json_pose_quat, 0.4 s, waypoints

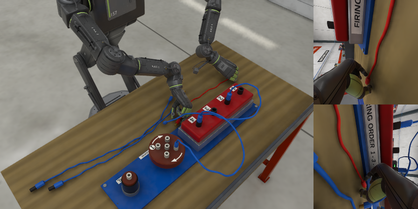R 571 -75 15, 19 -62 -76, 95 30 -1, 15, tips 15 26 124, 15 67 125, 7 43 74, -10 40 66, -22 39 60. L 555 335 12, 11 70 -71, -99 16 0, 16, tips 14 -25 124, 15 -68 125, 6 -43 74, -10 -40 66, -22 -39 60. Base. Camera 1078 -662 1004, -49 44 -76, 67 75 0
{"right": {"position": [0.571, -0.075, 0.015], "rotation": [0.277, 0.555, 0.756, -0.210], "gripper": 0.015, "thumb": [0.015, 0.026, 0.124], "index": [0.015, 0.067, 0.125], "middle": [0.007, 0.043, 0.074], "ring": [-0.010, 0.040, 0.066], "little": [-0.022, 0.039, 0.060]}, "left": {"position": [0.555, 0.335, 0.012], "rotation": [0.291, -0.598, 0.705, 0.247], "gripper": 0.016, "thumb": [0.014, -0.025, 0.124], "index": [0.015, -0.068, 0.125], "middle": [0.006, -0.043, 0.074], "ring": [-0.010, -0.040, 0.066], "little": [-0.022, -0.039, 0.060]}, "base": [0.000, 0.000, 0.000]}

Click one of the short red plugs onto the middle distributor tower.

{"right": {"position": [0.570, -0.075, 0.012], "rotation": [0.276, 0.554, 0.757, -0.210], "thumb": [0.015, 0.025, 0.124], "index": [0.015, 0.069, 0.125], "middle": [0.006, 0.043, 0.074], "little": [-0.021, 0.039, 0.060]}, "left": {"position": [0.555, 0.335, 0.009], "rotation": [0.289, -0.598, 0.706, 0.246], "gripper": 0.000, "thumb": [0.016, -0.039, 0.121], "index": [0.017, -0.055, 0.122], "middle": [0.006, -0.043, 0.071], "ring": [-0.010, -0.040, 0.063], "little": [-0.021, -0.039, 0.057]}}
